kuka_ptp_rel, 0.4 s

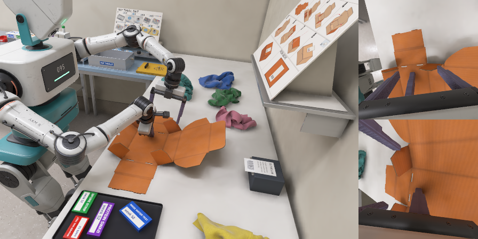R joints 67 12 -72 81 -101 71 -118, 486 100 17, 0 51 -86, 0 -86 -51, 0. L joints 109 18 -118 66 -58 85 -51, 533 142 99, -15 0 -99, 99 0 -15, 128. Torso joints 315. Base. Camera 717 -814 695, -10 84 -53, 98 16 8

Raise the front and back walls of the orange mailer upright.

R: PTP_REL {A1 -0.01, A2 -0.05, A3 0.01, A4 -0.14, A5 0.02, A6 0.00, A7 -0.09}
R: GRIP(0.1)
L: PTP_REL {A1 5.75, A2 8.46, A3 -1.26, A4 23.46, A5 -3.28, A6 -7.74, A7 12.44}
